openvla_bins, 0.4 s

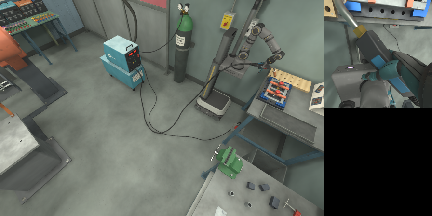R 1046 -463 1454, -16 -42 89, -15 91 40, 54, tips 30 13 107, 23 122 80, 4 37 79. Base. Camera 1325, -2 -56 -83

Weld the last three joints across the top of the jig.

128 128 128 128 128 128 123 128 128 128 128 128 128 128 128 128 128 128 128
